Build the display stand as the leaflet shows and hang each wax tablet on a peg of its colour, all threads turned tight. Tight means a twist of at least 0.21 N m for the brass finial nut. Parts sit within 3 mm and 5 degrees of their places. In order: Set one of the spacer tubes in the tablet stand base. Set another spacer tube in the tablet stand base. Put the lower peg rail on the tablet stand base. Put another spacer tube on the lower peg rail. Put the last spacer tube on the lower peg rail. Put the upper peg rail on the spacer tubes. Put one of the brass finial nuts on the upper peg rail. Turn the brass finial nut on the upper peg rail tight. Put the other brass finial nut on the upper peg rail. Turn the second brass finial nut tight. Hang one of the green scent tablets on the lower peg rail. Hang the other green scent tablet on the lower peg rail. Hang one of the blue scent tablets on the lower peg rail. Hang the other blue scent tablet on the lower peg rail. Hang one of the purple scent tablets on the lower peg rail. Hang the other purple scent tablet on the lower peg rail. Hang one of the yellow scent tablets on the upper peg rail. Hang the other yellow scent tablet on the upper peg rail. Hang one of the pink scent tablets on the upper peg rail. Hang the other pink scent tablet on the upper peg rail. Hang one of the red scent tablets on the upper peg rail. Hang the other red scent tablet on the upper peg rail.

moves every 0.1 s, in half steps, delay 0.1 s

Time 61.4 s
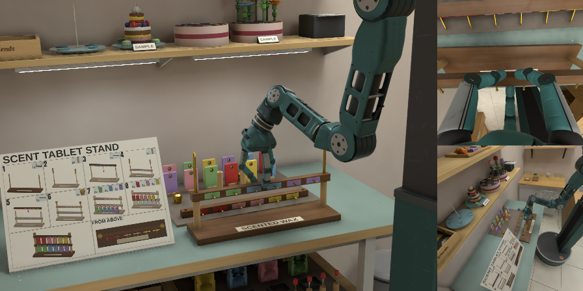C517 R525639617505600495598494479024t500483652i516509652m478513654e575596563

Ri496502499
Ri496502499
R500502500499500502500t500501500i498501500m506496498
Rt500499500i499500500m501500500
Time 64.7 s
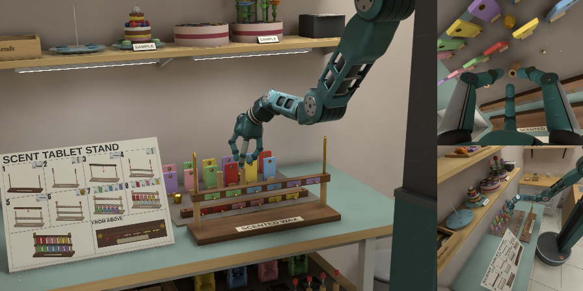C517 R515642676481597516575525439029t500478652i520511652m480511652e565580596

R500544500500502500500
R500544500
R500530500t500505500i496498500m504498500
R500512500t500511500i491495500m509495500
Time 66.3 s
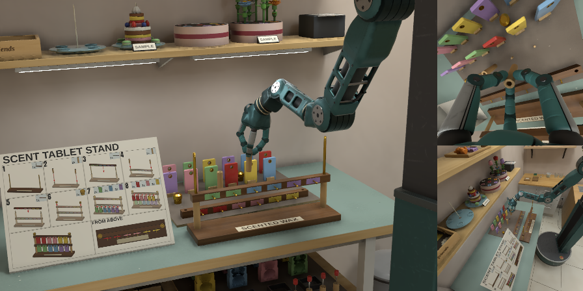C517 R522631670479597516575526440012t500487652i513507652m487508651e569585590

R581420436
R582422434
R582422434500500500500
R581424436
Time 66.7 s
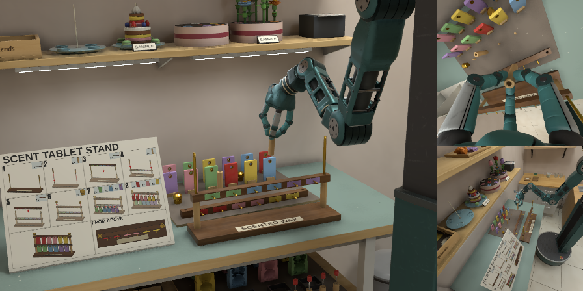C517 R540613657478596517575527440012t500487652i513507652m487508651e578591580

R584422435498502499500
R583422437500504500500
R583426437499504502500
R585440434498504499500
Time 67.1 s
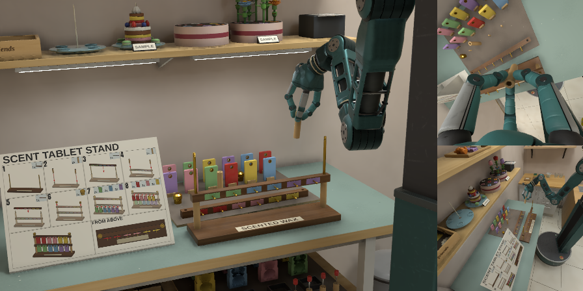C517 R558596643478596518574529439012t500487652i513507652m487508651e584593575

R575462442498504496500
R555488457494502494500
R534504474
R514506490497500498500
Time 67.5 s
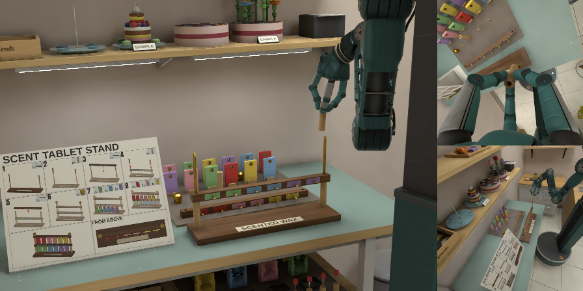C517 R572590631481597517573526436012t500487652i513507652m487508651e590594574

hold
hold
hold
hold
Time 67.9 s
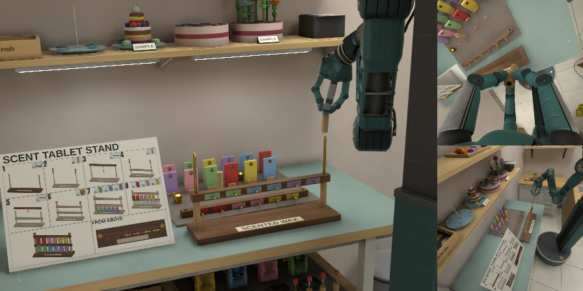C517 R573590631482597516573525436012t500487652i513507652m487508651e590594574

R501504503497500498500
R499512504494500494500
R499516504496500495500
R499518502i491496495m509495495
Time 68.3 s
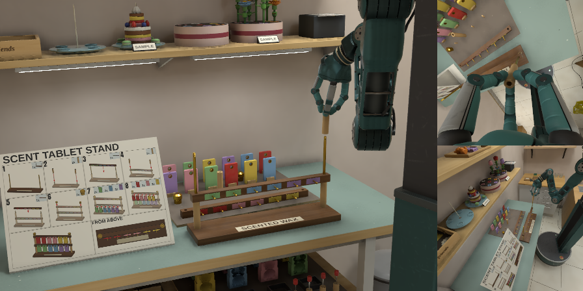C517 R573592631484598514573521435012t500487652i513507652m487508651e590593574

R500518500
R501518498
R501518498
R500516500
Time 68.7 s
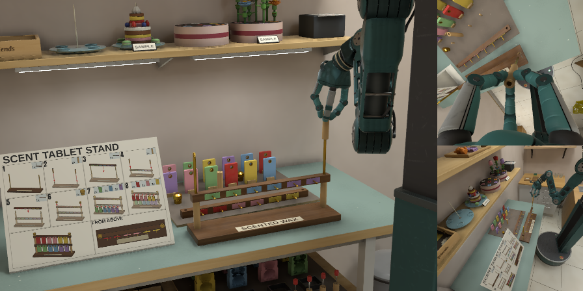C517 R573596631484598514573521435012t500487651i513507651m487508651e589594571

R500510500
hold
hold
hold
R500518500498500499500
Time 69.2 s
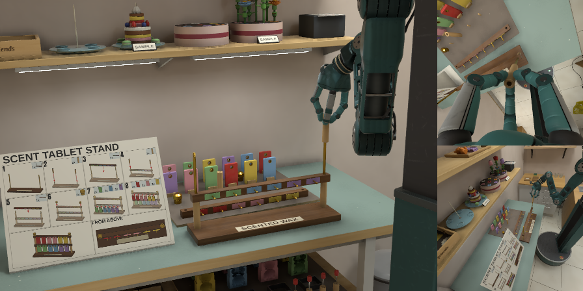C517 R573598631484598514573521435012t500487651i513507651m487508651e589595569

R499538502
R498556499i490496495
R498568499t500507496i490496495
R501572498i490496495
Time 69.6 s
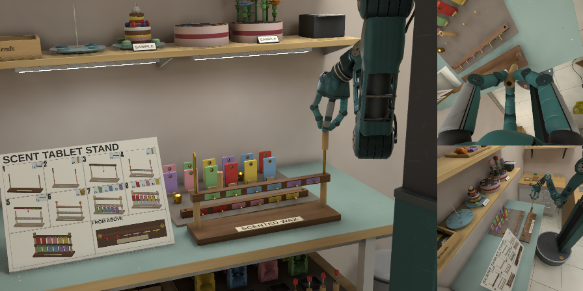C517 R573603631485598513573520435012t500487651i513507651m487508651e588596564

R501570498i490496496
R501558498i490496496
R501542498t500507497i490496496m509496496
R501522498i490496495m509496496
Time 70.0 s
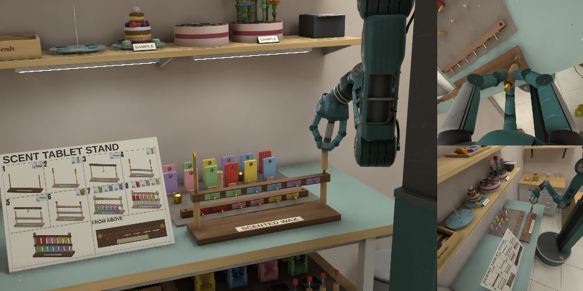C517 R573620631485598513573520435012t500487651i513507652m487507651e587598554

Ri490496495m509496496
Ri490496495m509496496
Ri491496495m509496495
Rt500505498i493497497m507497497
Rt500502499i498499499m502499499
Rt500499500i501500500m499500500
Rt500499500m499501500
R500502500t500498500i501501500m498501500
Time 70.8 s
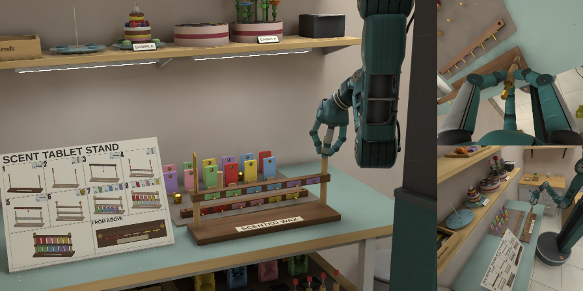C517 R573623631485598513573520435015t500485652i514508652m486508652e586598553

Rt500498500i502501500m498501500
Rt500494500i505503500m495503500
Rt500494500
hold
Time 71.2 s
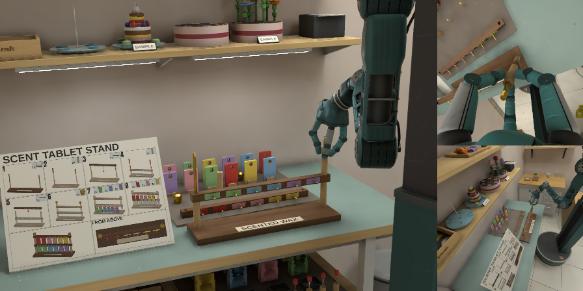C517 R573623631485598513573520435022t500481652i517510652m483510652e586598553

Rm498501501
R500496500
R500476500
R500454500i501500500
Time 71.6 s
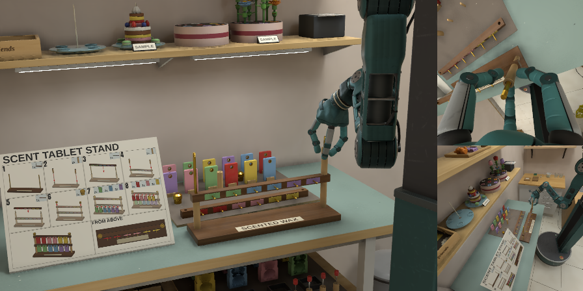C517 R573622631485598513573520435028t500478652i519511652m480511652e586598553

R499434502
R496426502t500499501
R482432512501496498500
R463448523502492497500
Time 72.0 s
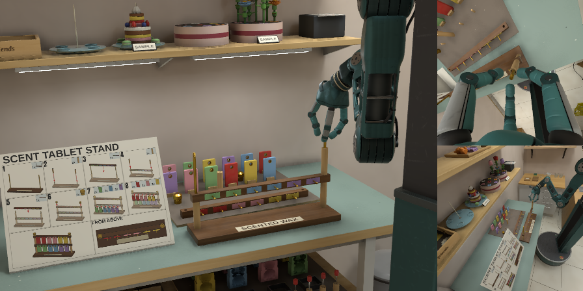C517 R573610631485598514573520435029t500478652i520511652m480511652e587597560

R433480540505488496500
R409510550504488498500
R395534553504488498500
R391552552506490499500
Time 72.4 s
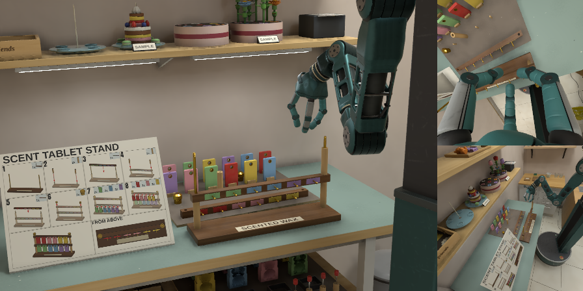C517 R556605641486598515579520442030t500477653i520511652m480511652e584595571

R391558552504492501500
R392560551504492501500
R392560551506492502500
R392560551506492502500
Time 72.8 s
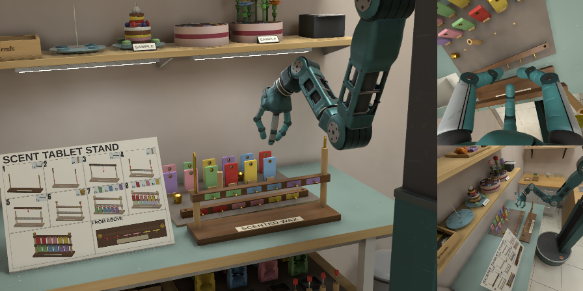C517 R535616650486598516583520447030t500477653i520511652m480511652e577592576

R391560552504494501500
R394560552506496499500
R399564548507496500500
R409566540507498500500
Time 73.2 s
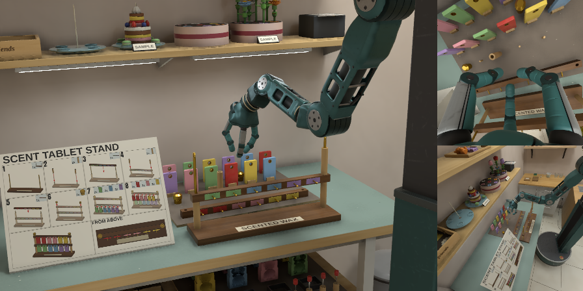C517 R509630663487597518586521452030t500477653i520511652m480511652e566586586

R435558529506500499500
R462544518
R486524507
R498508503
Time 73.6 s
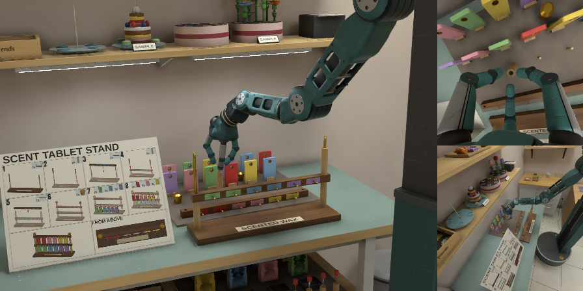C517 R496641668487597520586521453030t500477653i520511652m480511652e555578594

hold
hold
hold
hold
hold
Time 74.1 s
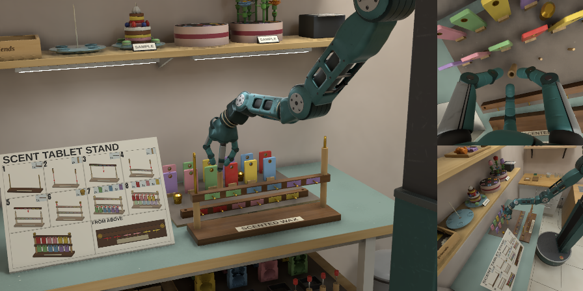C517 R496642669487597521586522453030t500477653i520511652m480511652e555577595

R500502500
hold
R500500500
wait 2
R501522498501500498500
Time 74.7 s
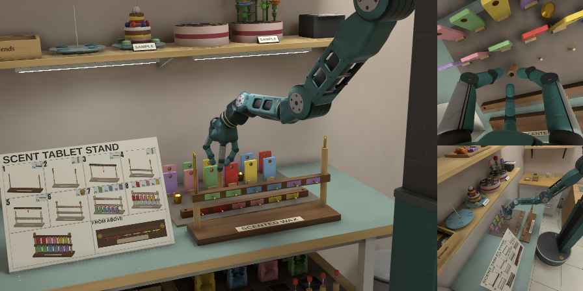C517 R496642669487597521586522453030t500477653i520511652m480511652e555577595

R501542498
R500544500
R499536502t500504500i498499501m502499500
R500522500t500509500i494496501m507496500
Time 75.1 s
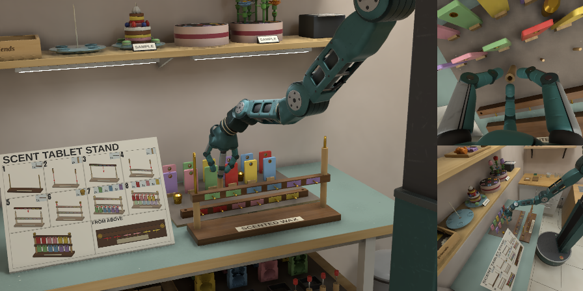C517 R496649669488597521586521454030t500477653i520511652m480511652e553575596

Rt500512500i490494500m510494500
Rt500503499i496498499m504498499
Rt500506497i492495496m508495496
Rt500508495i489494493m511494493
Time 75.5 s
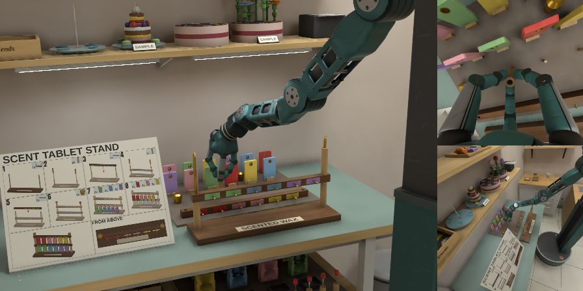C517 R496652669488597521586521454015t500486653i514508653m486508653e553573598

R499498502t500509496
R499484502
R498464499
R498444492500496500500
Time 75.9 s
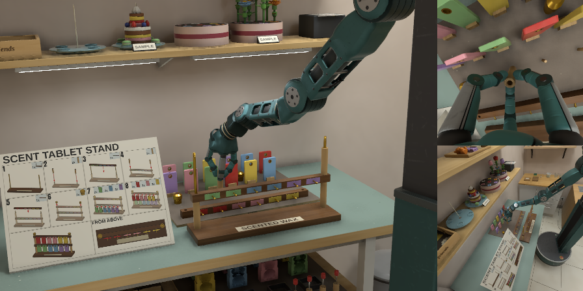C517 R496650669488597521586521454012t500487652i513508652m487507652e553574597

R497426483500490500500
R492418458498482499500
R484414434499472497500
R478416418499468497500
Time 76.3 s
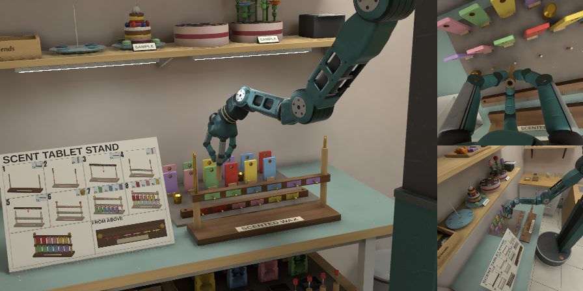C517 R495635664486597520589521460012t500487652i513507652m487507652e556580591

R475418407498468499500
R474418401498466499500
R474420401499466497500
R474420401499466497500
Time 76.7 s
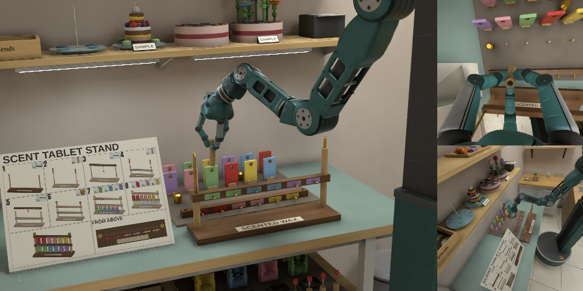C517 R490617645483597517596520483012t500487652i513507652m487507652e557585583

R474420401500466500500
R473420400500466500500
R473424400500466500500
R474432399497466501500
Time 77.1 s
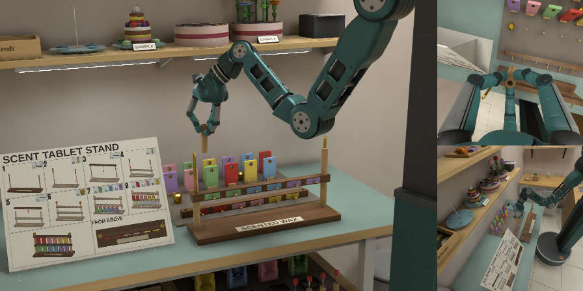C517 R485600623480597514598519507012t500487652i513507652m487507652e553585579

R474448401497468501500
R480478422496474502500
R485502447494482501500
R493508474496490499500
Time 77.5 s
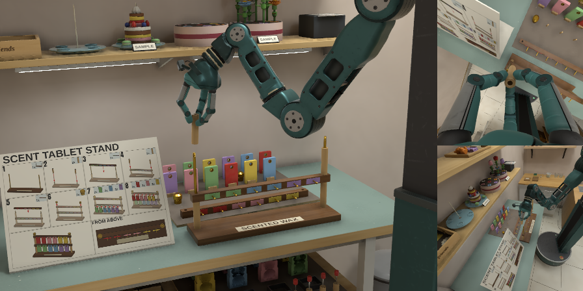C517 R480589603477597508594520529012t500487652i513507652m487507652e548584576

R497504493
hold
hold
hold
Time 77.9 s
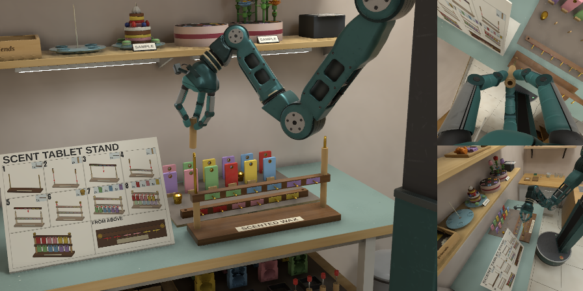C517 R479590599477597505592520533012t500487652i513507652m487507652e548584575

hold
R500506500499500497500
R500512500499500494500
R500516500501500496500
R500518500
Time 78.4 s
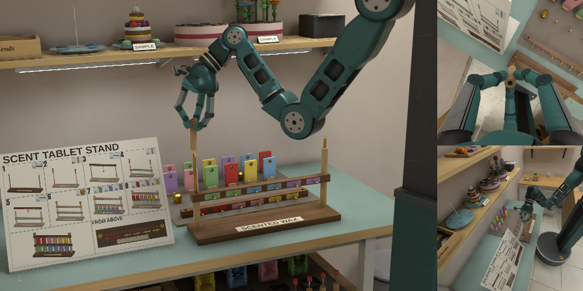C517 R479592599479598505593518533012t500487652i513507652m487507652e547584575

R500520500501500498500
R500520500
R500518500
R500516500
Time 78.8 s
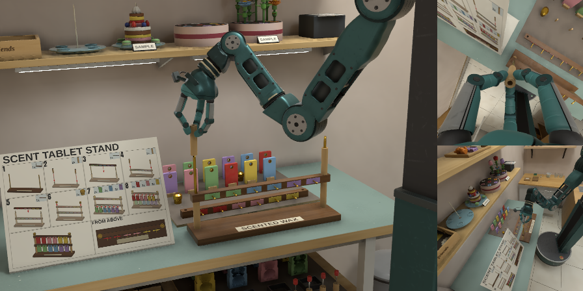C517 R479596599480598505593517533012t500487652i513507652m487507652e549585573

hold
hold
R500500500
hold
R500504500
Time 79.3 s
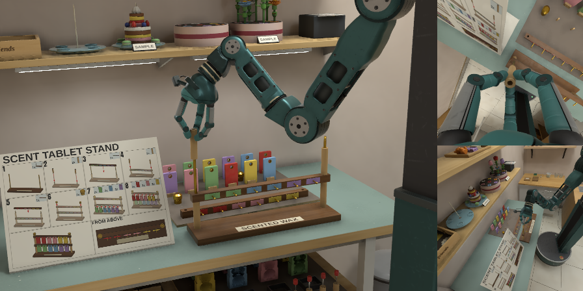C517 R479598599480598505593517533012t500487652i513507652m487507652e550586573

R500518500
R503536499498500499500
R503554499
R500568500
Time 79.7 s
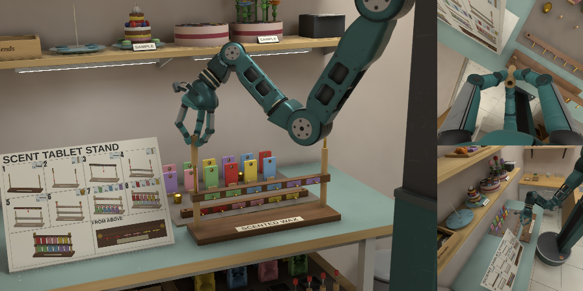C517 R479603599481598505593517533012t500487652i513507652m487507652e551587572

R500574500
R501572498
R501558498
R501542498
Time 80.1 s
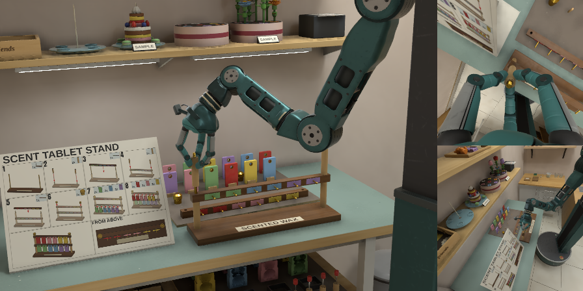C517 R479617599481598505593517533012t500487652i513507652m487507652e557590568

R503524499
hold
hold
Rt500504499i495497498m505497498
Rt500501500i499500500m500500501
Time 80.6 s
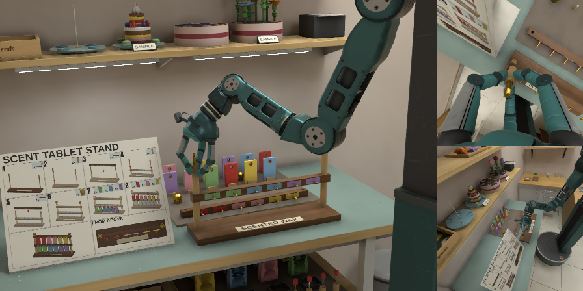C517 R479623599480598505593517533012t500487652i513508652m487507651e559591567

Rt500499500i501500500m499500500
Rt500498500i501501500m499501500
Rt500498499i502501499m498501499
Rt500498499i502501499m497502499
Rt500494500i505503500m495503500
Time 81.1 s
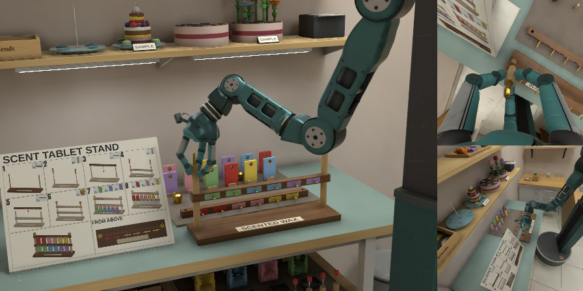C517 R480623599481598505593517533017t500484652i515509652m486508652e559591567

hold
Rt500495501
Rm498501501
R500486500
